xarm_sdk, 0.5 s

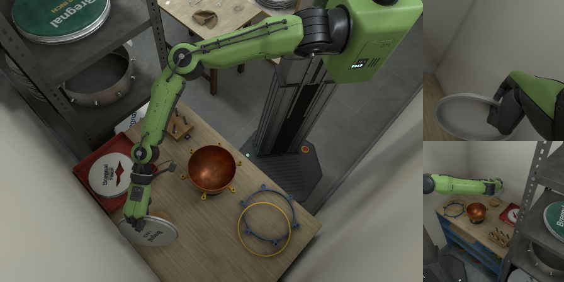R 449 -681 218, 41 -12 -90, 87 -26 43, 0, tips 18 38 106, 19 51 107, 6 44 63, -10 42 57. Base. Camera 646 -497 1116, -45 5 -89, 11 99 0
arm.set_servo_cartesian([448.6, -681.1, 217.9, 154.6, -0.3, 73.4])
arm.set_gripper_position(0)
arm.move_thumb(17.7, 37.9, 105.7)
arm.move_index(19.3, 50.7, 107.2)
arm.move_middle(6.4, 44.4, 63.0)
arm.move_ring(-10.1, 42.3, 56.6)
base.move(0.0, 0.0, 0.0)

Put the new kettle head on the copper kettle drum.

arm.set_servo_cartesian([447.1, -680.1, 239.1, 154.2, -0.2, 73.2])
arm.move_thumb(18.3, 41.4, 104.1)
arm.move_index(20.0, 47.3, 105.1)
arm.move_ring(-10.1, 41.5, 57.1)
